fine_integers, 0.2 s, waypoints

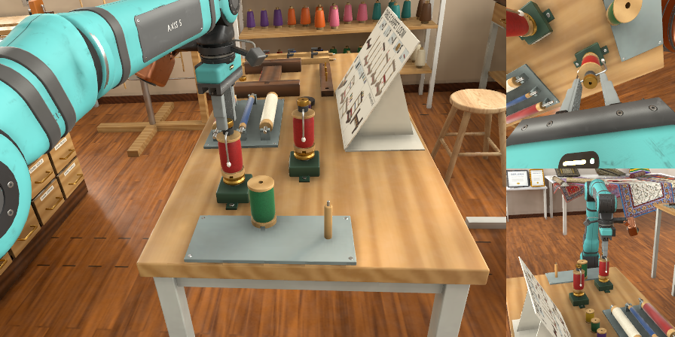R 859 31 179, 0 0 -100, -100 -3 0, 34. Camera 163 -327 512, 79 35 -50, 36 -93 -8
85865,3129,17884,22580,-21821,73,3357

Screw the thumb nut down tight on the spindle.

85900,3072,17851,27985,-14272,-70,3357
